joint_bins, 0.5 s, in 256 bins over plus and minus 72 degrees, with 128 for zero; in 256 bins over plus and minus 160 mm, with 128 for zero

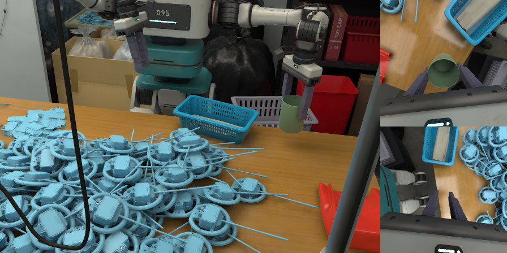R joints 124 32 -98 119 -63 71 12, 347 -26 205, 8 25 -96, 96 -29 0, 31. L joints 117 78 -108 92 96 -98 -41, 419 489 133, -1 -1 -100, -82 -58 1, 80. Torso joints 242. Camera 1611 334 749, -85 -13 -52, -17 99 3

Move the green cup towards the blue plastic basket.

128 128 128 128 128 128 128 62 122 129 117 130 125 144 128 203 128
